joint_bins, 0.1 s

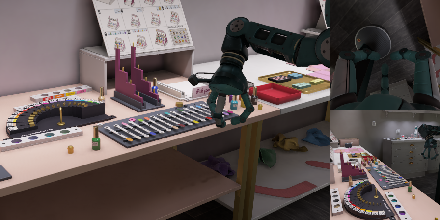R joints 0 -10 105 40 -105 81, 301 68 127, 0 0 -100, 28 -96 0, 27, tips 0 -21 136, 19 11 136, -19 11 136. Torso joints 835. Base. Camera -349 1019 564, 63 -70 -33, -73 -68 4

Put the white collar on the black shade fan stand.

128 128 128 128 128 128 47 128 128 128 128 128 128 128 128 128 128 128 128 133
